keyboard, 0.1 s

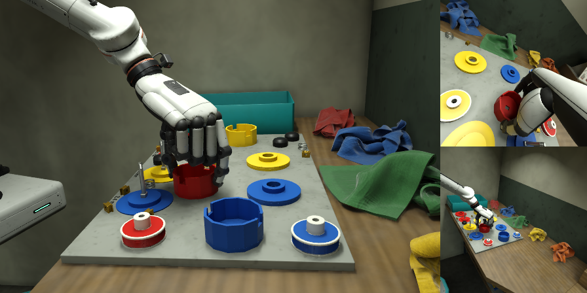R -59 245 610, 0 100 0, 86 0 -50, 53, tips 21 14 177, 21 114 178, 9 62 102, -14 57 91, -30 56 82. Base. Camera 1095, -2 30 95, 100 5 0

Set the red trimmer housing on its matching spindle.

> x16 thumb 0 2 0 index 0 -2 0 middle 0 0 -2 ring 0 0 -2 little 0 0 -2
